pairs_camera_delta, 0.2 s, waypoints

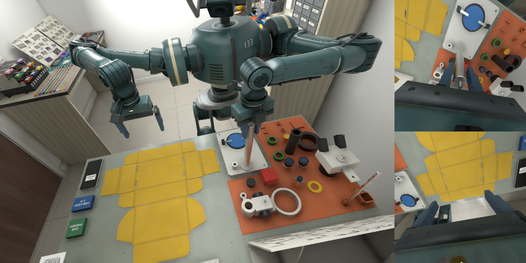R -178 -4 618, 14 67 73, -98 21 0, 110. L 170 2 592, 15 67 72, 93 -35 13, 31. Base. Camera 667, -14 -67 -73

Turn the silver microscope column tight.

R: position x=+0 y=+0 z=+0 | L: rotation rx=-4.3 ry=-19.8 rz=-20.7 | base forward=-1 left=+0 turn_left=+0.0
